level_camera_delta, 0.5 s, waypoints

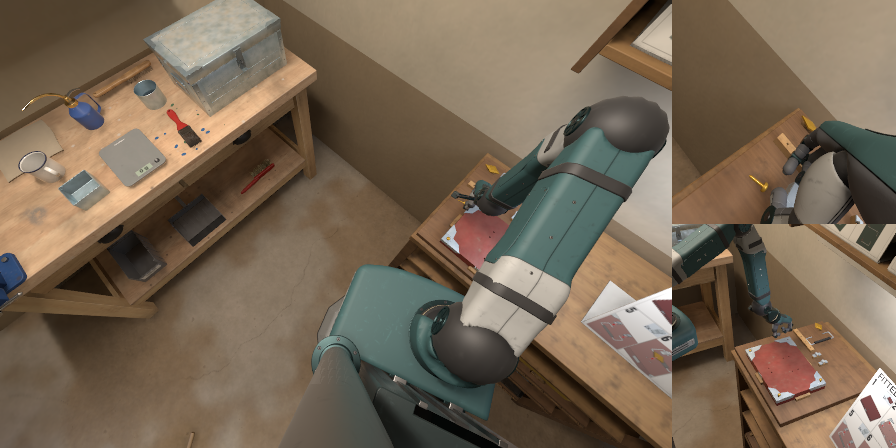R 465 850 417, -1 100 0, 55 0 83, 10, tips 17 29 106, 18 64 107, 6 43 72. Camera 907, 0 93 36, 100 0 0

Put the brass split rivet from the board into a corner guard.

R501539506500499499501t500500501i500500499m500500503
